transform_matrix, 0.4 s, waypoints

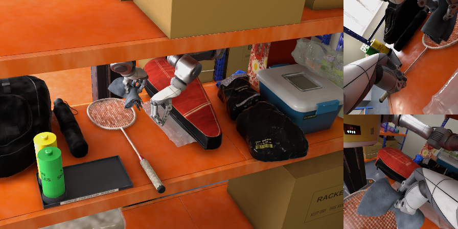R 474 -132 142, -26 -6 -96, -24 97 0, 10, tips 15 27 134, 25 52 135, 7 55 137, -11 54 132. L 709 -110 123, 21 -4 -98, 18 98 0, 0, tips 18 -44 133, 25 -55 136, 6 -53 135, -11 -55 131. Base. Camera 1933 -744 1064, -73 40 -55, 45 89 5
right matrix: -0.936 -0.237 -0.261 0.474 -0.228 0.972 -0.062 -0.132 0.268 0.002 -0.963 0.142; gripper: 0.010; thumb: 0.015 0.027 0.134; index: 0.025 0.052 0.135; middle: 0.007 0.055 0.137; ring: -0.011 0.054 0.132
left matrix: -0.961 0.181 0.207 0.709 0.177 0.984 -0.036 -0.110 -0.210 0.002 -0.978 0.123; gripper: 0.000; thumb: 0.018 -0.044 0.133; index: 0.025 -0.055 0.136; middle: 0.006 -0.053 0.135; ring: -0.011 -0.055 0.131
base: 0.000 0.000 0.000

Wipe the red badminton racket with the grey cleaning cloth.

right matrix: -0.938 -0.228 -0.261 0.475 -0.221 0.974 -0.058 -0.131 0.268 0.003 -0.963 0.142; gripper: 0.001; thumb: 0.021 0.075 0.112; index: 0.017 0.027 0.121; middle: 0.005 0.038 0.127; ring: -0.011 0.051 0.131
left matrix: -0.964 0.165 0.208 0.709 0.162 0.986 -0.033 -0.109 -0.210 0.002 -0.978 0.123; thumb: 0.018 -0.046 0.133; index: 0.025 -0.054 0.135; ring: -0.011 -0.056 0.131
